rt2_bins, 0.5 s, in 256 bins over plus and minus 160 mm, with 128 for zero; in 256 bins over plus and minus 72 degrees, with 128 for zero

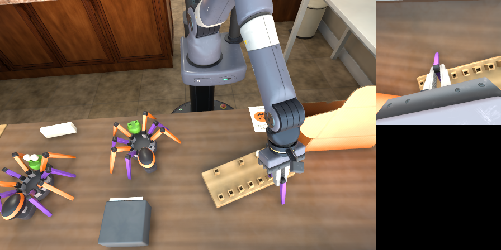R 648 169 81, 33 12 -94, 33 -95 -1, 12. Base. Camera 876 -65 687, -59 -3 -80, 4 100 -7

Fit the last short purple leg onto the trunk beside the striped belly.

0 115 97 157 128 128 137 255 128 128 128
